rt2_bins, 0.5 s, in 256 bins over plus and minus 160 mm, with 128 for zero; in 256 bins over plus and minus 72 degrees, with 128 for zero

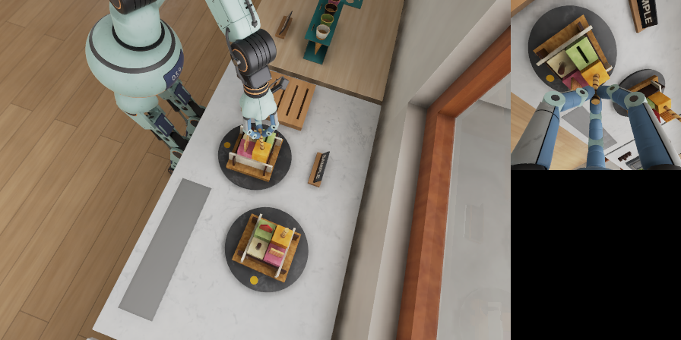R 468 -240 1008, 19 -11 -97, 50 -85 19, 5, tips 0 -11 146, 9 5 146, -9 5 146. Base. Camera 556 -676 1734, -8 40 -91, 94 34 7

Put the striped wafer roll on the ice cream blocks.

0 138 123 123 138 146 129 255 128 128 128 129 127 129 128 128 128 128 128 128
